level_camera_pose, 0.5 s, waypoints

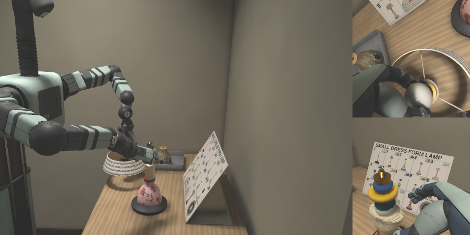R -105 493 1092, 0 73 68, 100 0 0, 66, tips 13 0 105, 20 79 105, 5 78 105, -8 34 55. L -238 575 1361, -46 86 -22, -78 -51 -36, 39, tips 13 -11 104, 20 -62 105, 5 -62 105, -8 -34 51. Base. Camera 1457, 1 27 96, 100 -3 0
R474623523500573568600500500066t500500500i500500500m500500500r500500500 L441644590454586478422449464039t500500500i500500500m500500500r500500500 B500500500

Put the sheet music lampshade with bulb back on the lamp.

R457625510504526597600499496067 L446620582480586454468450420023t501483497i499509498m500509497r500499497
